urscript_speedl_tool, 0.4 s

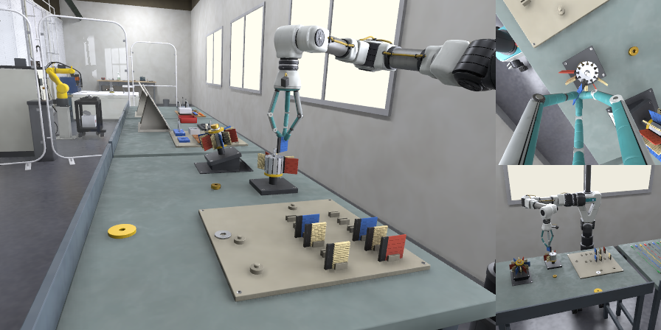R 121 179 1051, 0 100 0, -75 0 67, 0, tips 0 -6 199, 5 4 198, -4 4 199. Base. Camera 1179, 1 25 97, 100 -4 0

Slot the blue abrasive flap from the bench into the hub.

speedl(in_tool([-0.010, -0.004, 0.019, 0.00, 0.00, 0.00]), a=5)
rq_move(231)
set_thumb([0.000, 0.000, 0.000])
set_index([-0.004, 0.000, -0.003])
set_middle([0.004, 0.004, -0.003])
set_base([0.000, 0.000, 0.000])
